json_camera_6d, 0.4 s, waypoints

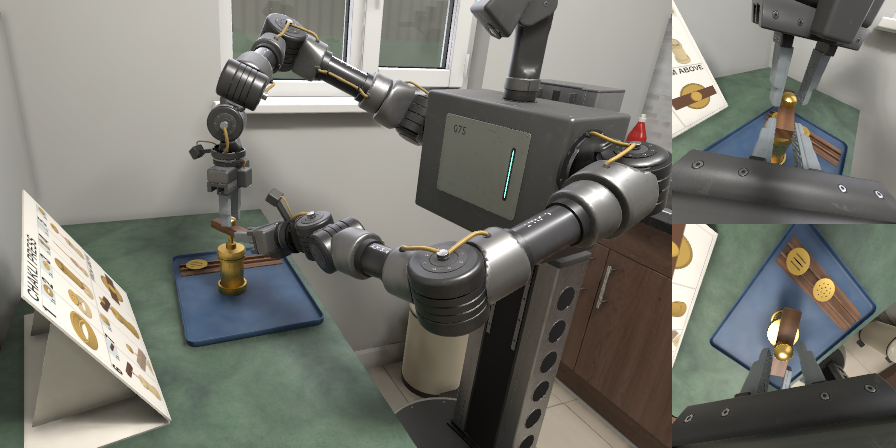R -228 -14 1042, -5 92 38, 23 -36 91, 35. L -192 22 1023, -77 0 64, 62 -27 74, 23. Camera 577, 5 -92 -38
{"right": {"position": [-0.228, -0.014, 1.042], "rotation": [-0.972, -0.133, 0.192, 0.228, -0.359, 0.905], "gripper": 0.035}, "left": {"position": [-0.192, 0.022, 1.023], "rotation": [-0.174, -0.963, -0.204, 0.618, -0.268, 0.739], "gripper": 0.023}}

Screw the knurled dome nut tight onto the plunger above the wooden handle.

{"right": {"position": [-0.228, -0.014, 1.043], "rotation": [-0.691, 0.240, -0.682, -0.721, -0.299, 0.625], "gripper": 0.035}, "left": {"position": [-0.193, 0.023, 1.024], "rotation": [-0.177, -0.963, -0.202, 0.618, -0.268, 0.739], "gripper": 0.013}}
